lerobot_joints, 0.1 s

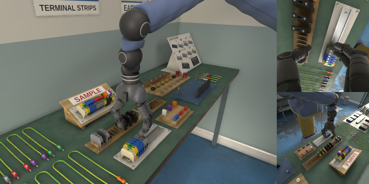R joints 117 32 -118 125 -67 12 -17, 609 -117 68, -1 0 -100, -96 -29 1, 72, tips 0 -48 177, 15 46 178, -15 47 178. Torso joints 573. Camera 203 308 473, 60 -68 -41, -75 -66 1
{"j1.pos": 117.3, "j2.pos": 31.9, "j3.pos": -118.0, "j4.pos": 125.3, "j5.pos": -66.7, "j6.pos": 12.1, "j7.pos": -16.8, "grip.pos": 47, "thumb_x.pos": 0.0, "thumb_y.pos": -47.9, "thumb_z.pos": 177.1, "index_x.pos": 15.2, "index_y.pos": 45.8, "index_z.pos": 178.3, "middle_x.pos": -15.2, "middle_y.pos": 46.8, "middle_z.pos": 177.9, "t1.pos": 573.0}

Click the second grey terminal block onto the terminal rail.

{"j1.pos": 116.0, "j2.pos": 31.8, "j3.pos": -118.4, "j4.pos": 125.0, "j5.pos": -66.3, "j6.pos": 10.4, "j7.pos": -17.0, "grip.pos": 47, "thumb_x.pos": 0.0, "thumb_y.pos": -48.2, "thumb_z.pos": 177.1, "index_x.pos": 15.2, "index_y.pos": 45.8, "index_z.pos": 178.6, "middle_x.pos": -15.2, "middle_y.pos": 45.8, "middle_z.pos": 177.9, "t1.pos": 572.8}
